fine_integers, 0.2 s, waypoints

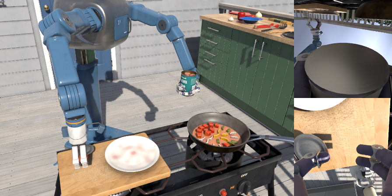R 406 -726 839, 0 1 -100, 57 -82 -1, 44, tips 0 -31 130, 12 30 130, -12 29 130. L 603 -165 873, 11 -99 2, 99 11 0, 17, tips 0 25 142, 12 -10 142, -12 -9 142. Camera 847 -1213 1394, -35 82 -46, 92 39 0
40637,-72588,83946,-29877,-9357,-16,4350,0,-3099,13009,1151,2987,13042,-1152,2935,13031,60337,-16460,87319,11120,12461,-11358,1665,0,2459,14173,1152,-959,14200,-1151,-875,14152

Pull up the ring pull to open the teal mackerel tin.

40569,-72575,83936,-29869,-9355,-21,4380,0,-3116,13010,1152,2997,13032,-1151,2954,13018,60305,-16453,87397,11166,12497,-11332,187,0,-235,13082,1151,761,13551,-1151,774,13496
